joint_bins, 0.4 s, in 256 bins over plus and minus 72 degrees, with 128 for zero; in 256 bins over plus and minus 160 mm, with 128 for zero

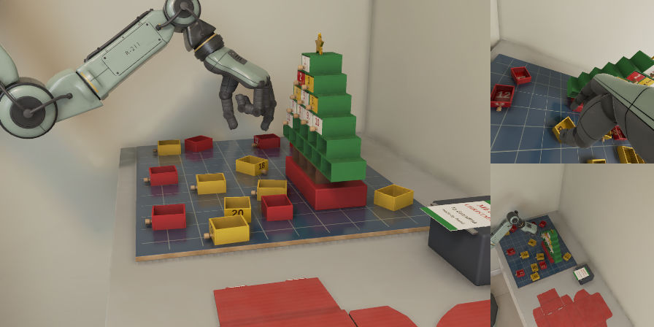R joints -11 25 99 -18 -91 35, 709 85 112, 5 9 -99, 89 -45 0, 30, tips 19 22 149, 20 90 150, 8 52 89, -13 48 79. Torso joints 636. Base. Camera 461 -938 363, 22 93 -31, 97 -23 -1

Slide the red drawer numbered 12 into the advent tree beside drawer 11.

123 131 122 135 134 79 67 128 128 128 128 128 128 128 128 128 128 128 128 128 128 128 128
